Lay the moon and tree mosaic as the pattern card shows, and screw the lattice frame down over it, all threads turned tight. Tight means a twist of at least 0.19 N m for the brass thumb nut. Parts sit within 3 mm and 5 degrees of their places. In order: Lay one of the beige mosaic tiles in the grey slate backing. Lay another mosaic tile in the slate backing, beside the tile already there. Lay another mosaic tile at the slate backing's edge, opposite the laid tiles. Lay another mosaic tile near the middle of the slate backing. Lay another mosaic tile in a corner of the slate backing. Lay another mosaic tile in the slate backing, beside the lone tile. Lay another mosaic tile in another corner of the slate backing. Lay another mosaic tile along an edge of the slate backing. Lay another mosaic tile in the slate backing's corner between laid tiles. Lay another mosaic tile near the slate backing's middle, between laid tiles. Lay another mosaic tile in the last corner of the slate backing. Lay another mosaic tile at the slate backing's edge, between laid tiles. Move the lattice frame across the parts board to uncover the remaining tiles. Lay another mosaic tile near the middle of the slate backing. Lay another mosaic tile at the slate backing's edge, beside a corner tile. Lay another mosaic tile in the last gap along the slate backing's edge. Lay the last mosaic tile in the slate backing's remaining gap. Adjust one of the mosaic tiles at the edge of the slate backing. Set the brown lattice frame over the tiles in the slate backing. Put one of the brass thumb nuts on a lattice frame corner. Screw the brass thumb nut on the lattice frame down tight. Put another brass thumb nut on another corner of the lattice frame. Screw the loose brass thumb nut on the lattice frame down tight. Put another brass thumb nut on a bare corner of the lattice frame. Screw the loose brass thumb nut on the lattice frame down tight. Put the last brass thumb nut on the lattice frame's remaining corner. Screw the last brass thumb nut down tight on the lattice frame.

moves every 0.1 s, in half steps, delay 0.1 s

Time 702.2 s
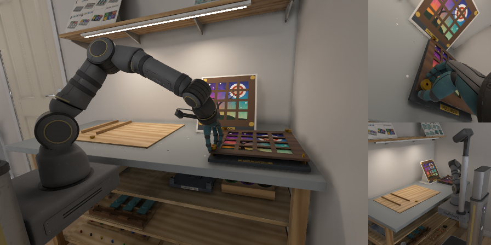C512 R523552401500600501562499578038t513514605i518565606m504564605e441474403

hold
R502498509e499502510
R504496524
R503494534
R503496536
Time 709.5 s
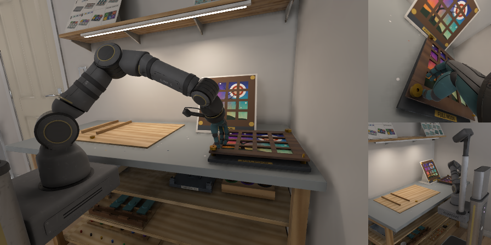C512 R528552403500600500562500578033t506519603i518565606m504565605e444477404

R473500499t505491501
Rt507495501
Rt504501501
Rt503504500
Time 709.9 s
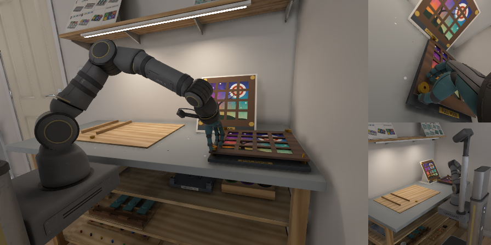C512 R524552402500600500562500578043t511509604i518565606m504565605e442475404

R500500500
Rt501503500
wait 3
R500500500
Rt500501500
hold
hold
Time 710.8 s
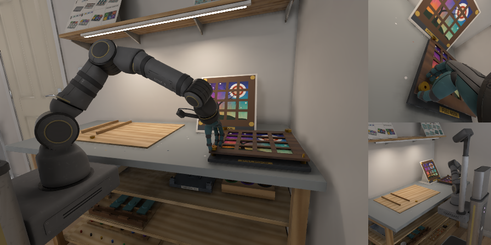C512 R524552402500600500562500578039t513513605i518565606m504565605e442475404

R499498510
R497498520
R497498526
R501498527
R510498525
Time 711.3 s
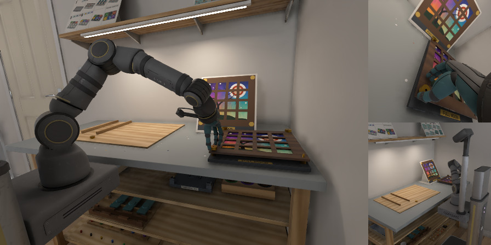C512 R523552405500600500562500578042t512510605i518565606m504565605e441474405

R516498525t501506499
R523500516t500508499
R525500509t498510499
R526500497t496509499
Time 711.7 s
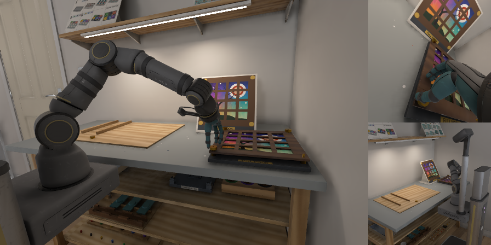C512 R525552408500600500562500578043t518510604i518565606m504565605e442476406

R526500488t493510499
R522500479
R515500473t490502500
R503502474t491498500
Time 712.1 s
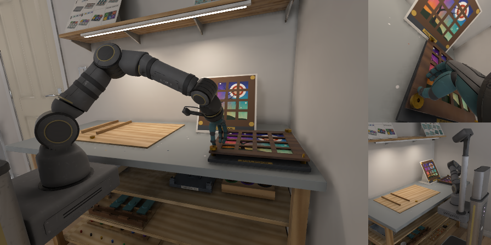C512 R529552407500600500562500578030t516522603i518565606m504565605e445478405

R495502474t492494501e501500496
R485500477t494491501e494494498
R479500484t497488502
R474500495t500488502
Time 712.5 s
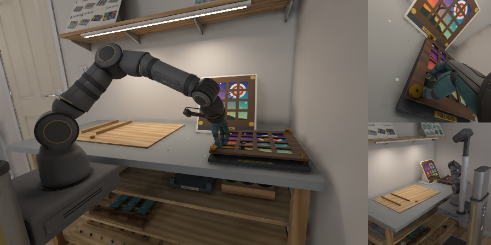C512 R528552403500600500562500578031t507521603i518565606m504565605e445477405

R473500501t503489501
R471500500t505492501
R472500497500494500500t507496500
R484498490500466500500t505502500
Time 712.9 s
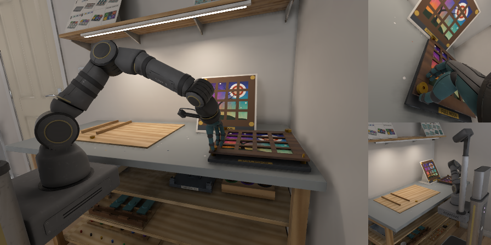C512 R523552402500600500562500578043t509509605i518565606m504565605e441474404

R496498484500434500500t503504500
R504500486500410500500t501504500
R503502495500400500500
R500500500500398500500e568566477
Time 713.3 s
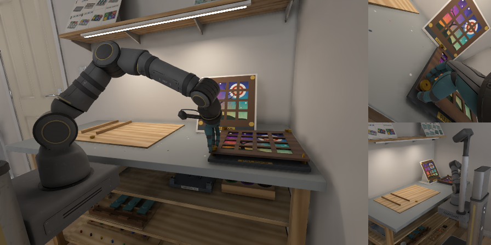C512 R522552400501600500527500596040t513512605i518565606m504565605e450480400

R500500500499398502500t500501500
R498502499499400502500
R496504499499406502500
R496504499502434501500
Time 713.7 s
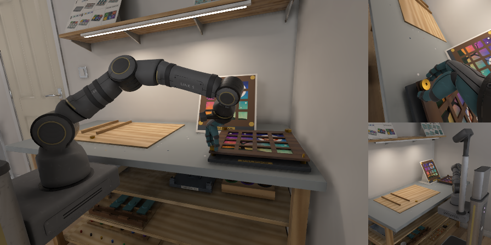C512 R522552400500600499466501594039t513513605i518565606m504565605e461493395

hold
hold
hold
Rt500503500i500497500m500497500
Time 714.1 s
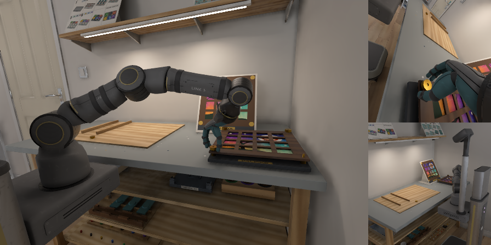C512 R522553400500600500446500584039t513513605i518565606m504565605e463496394

Rt500508500i500491500m500491500
Rt500512500i500488500m500488500
Rt500503499i500497499m500499499
Rt501512497i500492498m500496499
Rt502520493i499488495m500494497
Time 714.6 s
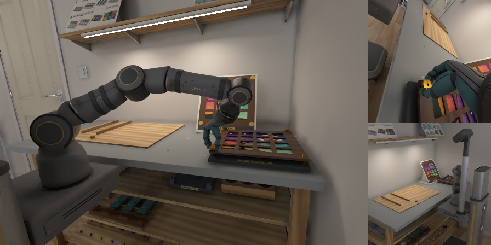C512 R522553400500600500447500585023t513521604i518556605m504558605e463496394

R499498502500506500500t502524492i499485495m500491498
R501498502500534500500t502519494i499488496m500494498
R501498504500566500500t501517494m500494498
R501498504500590500500t501519493i500488496m501493497e454436525
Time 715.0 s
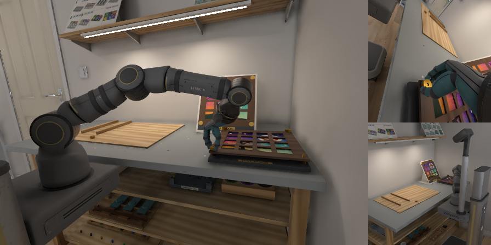C512 R522553400500600500462500592018t514525604i517554605m503556605e460492395

R501498502500598500500t501521492i500485495m501492497
R503498503500600500500t501524490i499484494
R501498502500596500500t501526490i498484494m500491497
R501498502500568500500
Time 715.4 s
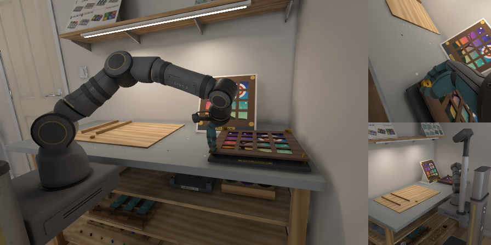C512 R522553400500600500520500598017t514525604i518553605m504556605e451481400

hold
R504498499t502524490
Rt502523491i500485495m501492497
Rt502522492i500486495
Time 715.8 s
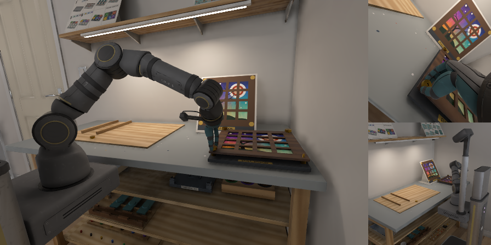C512 R522553400500600501534500594017t513525604i517554605m503556605e447478401

R504498499498506499500t501521492i500487495
R504498499498534499500t501520492m500493497e479486515
R506498500500564500500t501519493i499488496
R506498500500588500500
